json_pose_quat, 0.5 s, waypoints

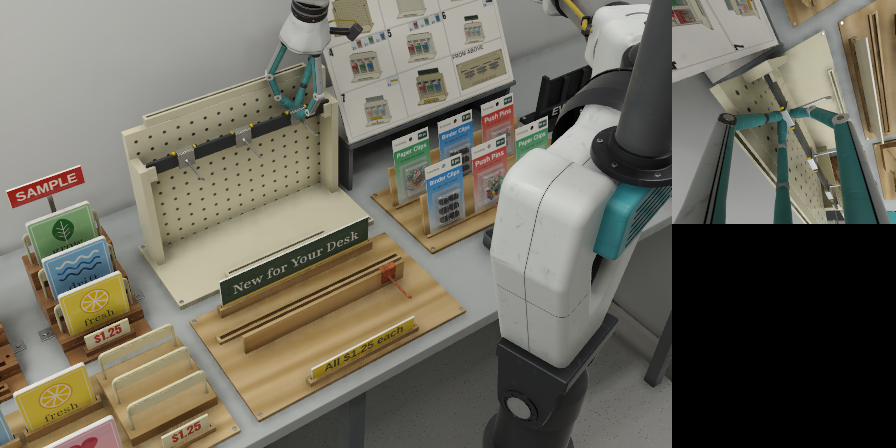R 648 -244 226, 20 -1 -98, -30 95 -7, 6, tips 0 -7 198, 13 8 199, -5 0 197. Base. Camera -210 652 1048, 48 -57 -66, -76 -65 0
{"arm": {"position": [0.648, -0.244, 0.226], "rotation": [0.098, -0.154, 0.983, -0.019], "gripper": 0.006, "thumb": [0.000, -0.007, 0.198], "index": [0.013, 0.008, 0.199], "middle": [-0.005, 0.000, 0.197]}, "base": [0.000, 0.000, 0.000]}

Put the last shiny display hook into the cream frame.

{"arm": {"position": [0.648, -0.245, 0.223], "rotation": [0.100, -0.153, 0.983, -0.019], "gripper": 0.005, "thumb": [0.000, 0.005, 0.193], "index": [-0.009, -0.009, 0.189], "middle": [0.009, -0.005, 0.191]}, "base": [0.000, 0.000, 0.001]}
